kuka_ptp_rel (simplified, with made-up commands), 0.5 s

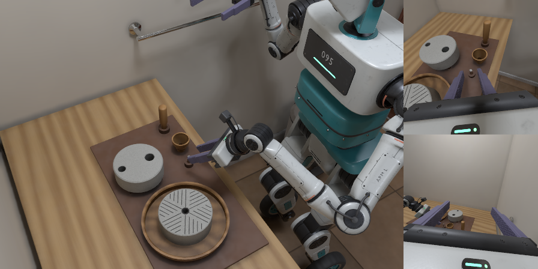R joints -14 28 81 144 -75 79 -10, 329 -374 1197, 93 35 -7, 35 -94 -7, 128. L joints 44 21 -51 107 -134 70 7, 513 -48 920, 41 -58 -70, -82 -57 0, 41. Torso joints 369. Base. Camera 836 663 1869, -29 -61 -74, -91 41 2

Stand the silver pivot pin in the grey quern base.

L: PTP_REL {A1 -0.27, A2 -3.73, A3 -2.16, A4 -6.92, A5 -2.23, A6 -4.00, A7 -1.88}
L: GRIP(29.2)
